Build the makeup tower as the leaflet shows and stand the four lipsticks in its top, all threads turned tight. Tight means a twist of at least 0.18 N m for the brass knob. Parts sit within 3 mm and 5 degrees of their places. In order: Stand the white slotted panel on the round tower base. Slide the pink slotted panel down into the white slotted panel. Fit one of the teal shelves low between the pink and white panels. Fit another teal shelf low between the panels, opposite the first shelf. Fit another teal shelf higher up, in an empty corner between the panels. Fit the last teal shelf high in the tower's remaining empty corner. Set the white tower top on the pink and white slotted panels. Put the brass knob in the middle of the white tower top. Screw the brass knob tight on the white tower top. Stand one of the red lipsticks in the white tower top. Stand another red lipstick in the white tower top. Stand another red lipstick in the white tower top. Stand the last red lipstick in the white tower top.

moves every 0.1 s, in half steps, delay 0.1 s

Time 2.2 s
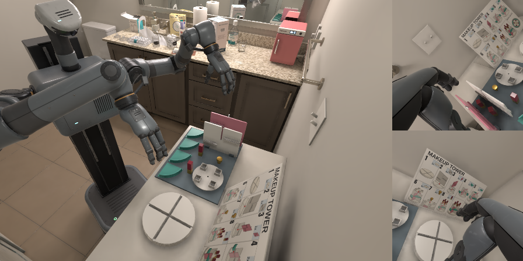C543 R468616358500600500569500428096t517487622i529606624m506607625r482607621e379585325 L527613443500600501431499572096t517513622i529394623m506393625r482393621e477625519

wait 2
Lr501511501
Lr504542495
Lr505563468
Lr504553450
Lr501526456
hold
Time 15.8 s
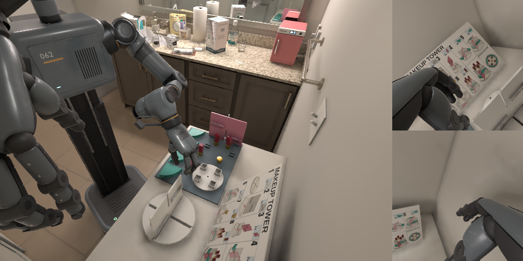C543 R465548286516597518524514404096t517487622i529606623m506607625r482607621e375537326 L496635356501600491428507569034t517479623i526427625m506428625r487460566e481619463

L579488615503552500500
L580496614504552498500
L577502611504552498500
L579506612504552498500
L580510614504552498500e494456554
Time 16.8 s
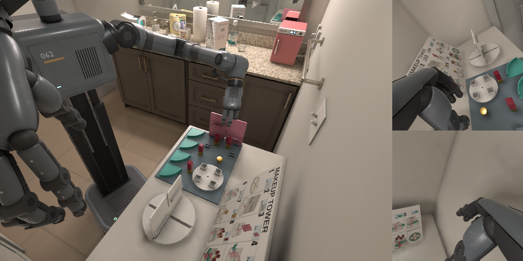C543 R465548287515597518524514404096t517487622i529606623m506607625r482607621e375537326 L539636417499600499516501599034t517479623i526427625m506428625r487460566e485597504

L553540575504536498500
L532538548504522498500
L514526523503512500500
hold
hold
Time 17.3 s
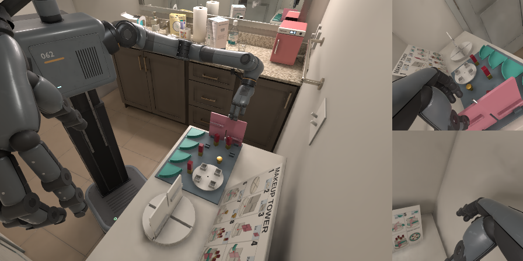C543 R466548287515597518524514404096t517487622i529606623m506607625r482607621e375537326 L551645435500600500543500590034t517479623i526427625m506428625r487460566e488596498

L497500500501500499500
hold
hold
L500514500t500498501i500505500m500503500
L500528503t500496501i499507500m500505500
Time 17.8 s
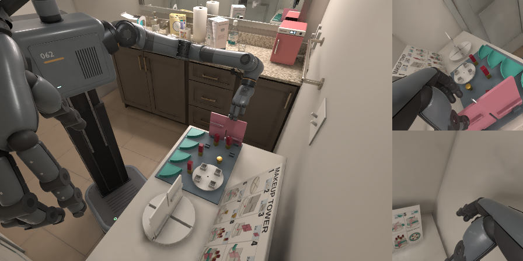C543 R465548287515597518524514404096t517487622i529606623m506607625r482607621e375537326 L551645435500600501543499590034t517479623i526427625m506428625r487460566e488596498

L499536501t500495500m500505500
L500536500t500494500i499507500m500505500
L500532500t500495500i499507500m500505500
L500524500t500496500i499507500m500505500
L499516499t500495500i499507499m500505500
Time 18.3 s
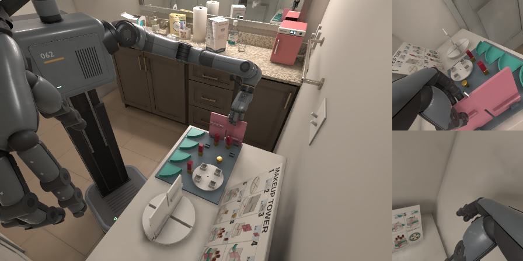C543 R465548287515597518524514404096t517487622i529606623m506607625r482607621e375537326 L551653435500600501543499590020t517473624i525437625m506435625r487460566e488599496

L499510499t500495500i499507499m500505500
L500506500t500495500i499507500m500505500
Lt500495500m500505500
Lt500494500m500505500
Lt500499500i500502499m500506500
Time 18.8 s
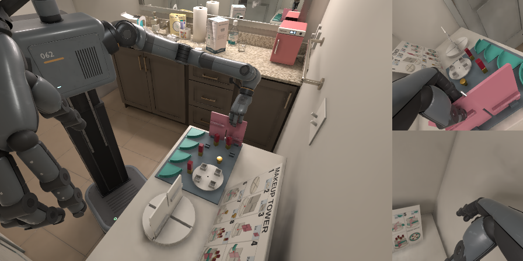C543 R465548287515597518524514404096t517487622i529606623m506607625r482607621e375537326 L551656435500600501543499590005t517466624i524446626m506443625r487460566e487600495

Lt500493498i499507498m500503499
L499496501t502479492i499514495m500508495r500500498
L499484501t505465483i498520491m500513491r500500497
L500468500t506463480i498522489m500515490
L500448500t506462480i498523489m500515491r500500497
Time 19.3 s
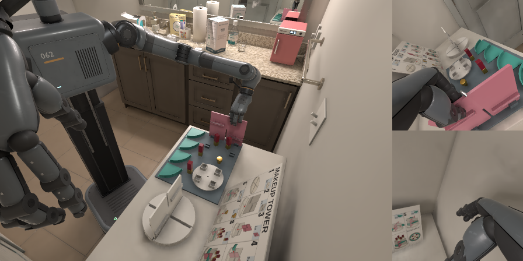C543 R465548287515597518524514404096t517487622i529606623m506607625r482607621e375537326 L551655435500600501543499590000t517464624i524448625m506448624r487460565e487600496

L499440501t506463481r500500497
L499458501
L499484499r500500497
hold
hold
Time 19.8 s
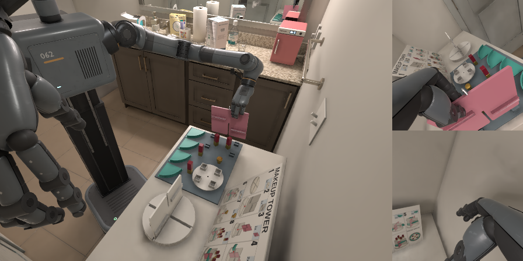C543 R465548287515597518524514404096t517487622i529606623m506607625r482607621e375537326 L551644435500600501543499590000t516463623i524448625m506448623r487460561e488596498

L499476499r500499498
L494450495
L482428473
L463418445501500501500i498524488m500514492r500499499e511472499
L450420422503502503500
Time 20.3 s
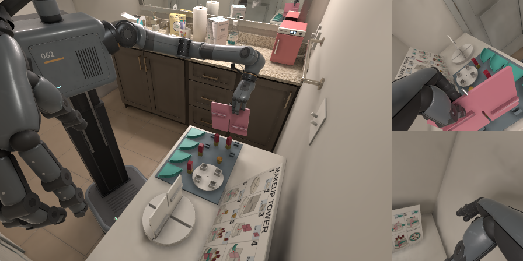C543 R466548287515597518524514404096t517487622i529606623m506607625r482607621e375537326 L550636433500600501543499590000t516463623i524448625m506448623r487459558e489594499

L442434406502502504500
L439448398
L437452394499502504500
L434458394
L434464394
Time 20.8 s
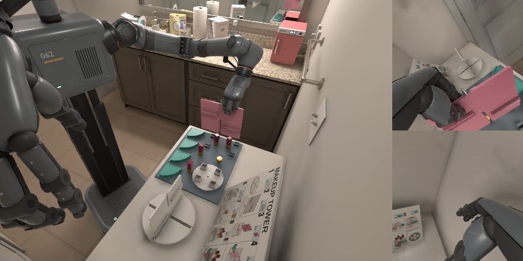C543 R465548287515597518524514404096t517487622i529606623m506607625r482607621e375537326 L535619408498600502544499590000t516463623i524448625m506447624r487458557e493591491

L433468393499502504500
L431470391
L431474389
L433478390500502503500
L433480393499502504500
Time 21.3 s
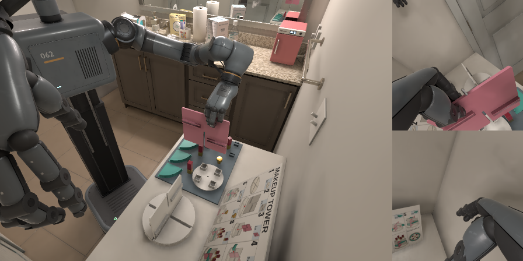C543 R465548287515597518524514404096t517487622i529606623m506607625r482607621e375537326 L517611378496600502545500589000t516463623i524448625m506447624r487458557e497592473

L431482391
L433486390499500501500
L433490390499502504500
L434498394
L437504400
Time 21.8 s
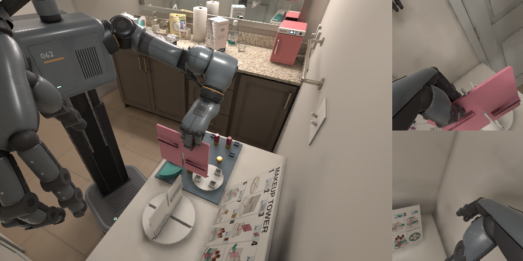C543 R465548287515597518524514404096t517487622i529606623m506607625r482607621e375537326 L499607349492600503547501588000t516463623i524448625m506447624r487458557e496591448

L453514424499500501500
L471518452
L489514479499500501500
hold
Lt507463481i498525488m500514493r500499499
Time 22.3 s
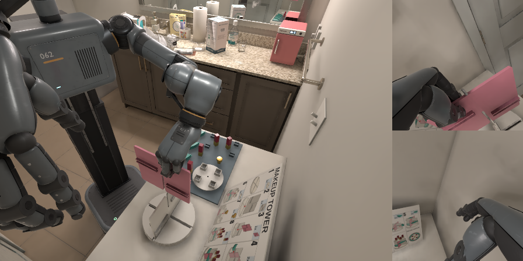C543 R465548286515597518524514404096t517487622i529606623m506607625r482607621e375537326 L488610331491600503547502588000t516463623i524448625m506447624r487458557e491590432

hold
hold
hold
L504508498499496501500
L508520497497492503500
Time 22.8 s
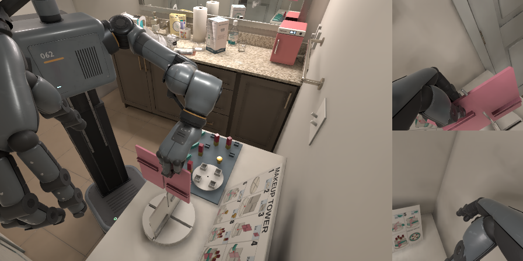C543 R465548287515597518524514404096t517487622i529606623m506607625r482607621e375537326 L488611331491600502547502588000t516463623i524448625m506447624r486457556e491590433

L507534498
L503544500
L500560500
L499568499
L499570501500498500500e495524512
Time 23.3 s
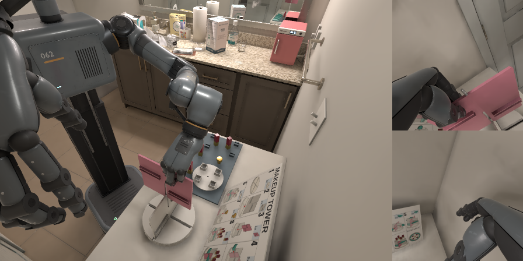C543 R465548287515597518524514404096t517487622i529606623m506607625r482607621e375537326 L489621330490599501544504590000t516463623i524448625m506447624r486457556e490595435

L499564501
L501550501t508463480
L500540500
L500542500
L499552499
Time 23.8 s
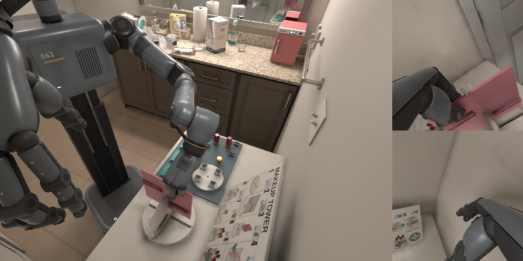C543 R465548287515597518524514404096t517487622i529606623m506607625r482607621e375537326 L489637330490599501544504590000t517463623i524448625m506447624r486457556e488601436

L500558500
L500558500
L499546501
L499532501
L499524501
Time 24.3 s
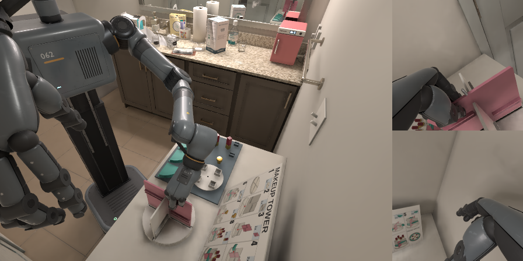C543 R465548287515597518524514404096t517487622i529606623m506607625r482607621e375537326 L489652330490599501544504590000t517463623i524448625m506448624r486457556e485606436

L500520500
L500512500
hold
hold
hold
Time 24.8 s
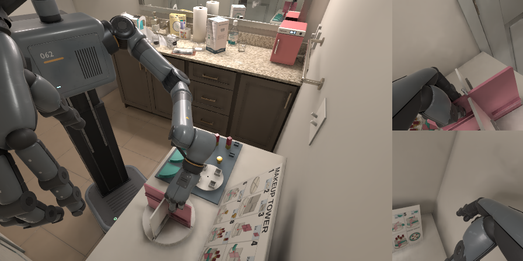C543 R465548287516597518524514404096t517487622i529606623m506607625r482607621e375537326 L489655331490600500544504590000t517463623i524448625m506448624r486457556e484607436

L503504500500500500500t506471487i498519492m500510495
Lt502490497i499506498m500504499
Lt500501500i500499500m500499500
Lt500501500i500499500
Lt500501499i500498500m500498499
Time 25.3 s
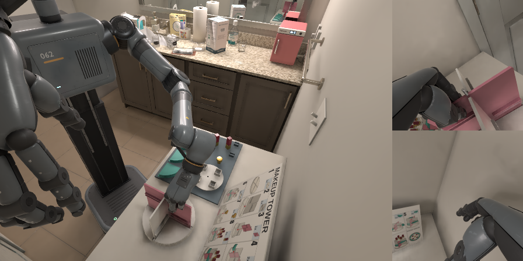C543 R465548287516597518524514404096t517487622i529606623m506607625r482607621e375537326 L489655330490600500544504590001t517465624i524448625m506447624r486457556e484607436

L501502501t500501499i501494501m500497500
L501500501t500504499i501491500m500494500r500501502
L501494501t500510500i502482499m500489501r500501505
L501476501t500513500i502482497m500486500r500501505
L500456503t500508501i501488499r500501505
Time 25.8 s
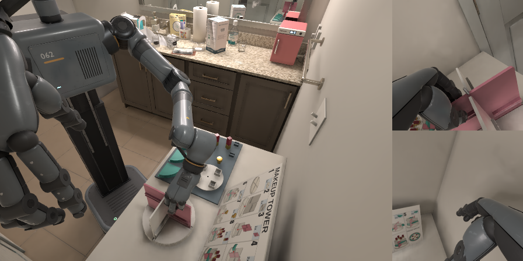C543 R465548287515597518524514404096t517487622i529606623m506607625r482607621e375537326 L489655331490600501544504590018t517472623i525437625m506438624r487458559e484607436

L500424508500498500500t500502500m500494500r500501505
L500404521501494499500i500500501r500501505
L501418552500484497500t500499500
L503450586500474497500
L504492612501466499500
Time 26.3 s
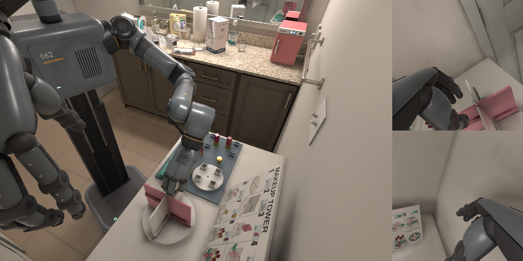C543 R465548286515597518524514404096t517487622i529606623m506607625r482607621e375537326 L489636338492600499536503593031t517477624i526429625m506430624r487459566e489604443

L503524622503462497500e501524642
L500550622503462497500
L501564617503462497500
L501572612503464497500
L501576606503466497500
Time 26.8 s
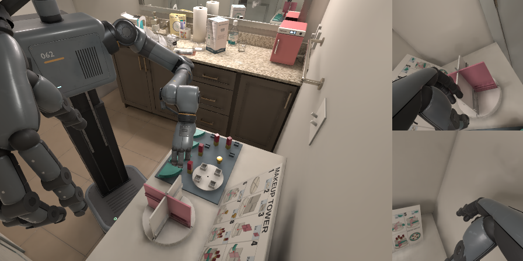C543 R465548287515597518524514404096t517487622i529606623m506607625r482607621e375537326 L490645369496600498502502600031t517477624i526429625m506430624r487459566e487610479

L502580602503468497500
L502584599503468497500
L503588592503470497500
L504584579503474497500
L501572558504482498500
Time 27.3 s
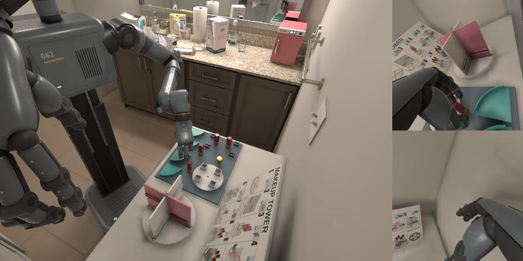C543 R465548287515597518524514404096t517487622i529606623m506607625r482607621e375537326 L490667396499600499474501596031t517477624i526429625m506430624r487459566e472613506

L499554534503488500500
L501532514
hold
L500500500
hold
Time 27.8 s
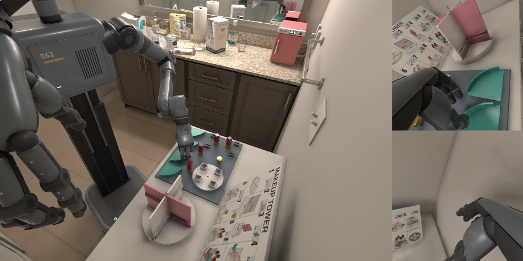C543 R465548287515597518524514404096t517487622i529606623m506607625r482607621e375537326 L490677402499600500467500594031t517477624i526429625m506430624r487459566e463615512

L500502500t500497500i500504500m500502500
L497514497t500494500i499506500m500505500
L495528493499502499500
L497534494t500495500i499506500m500505500
L498532496t500495500i499506500m500505500
L499526499t500496500i499506500m500505500
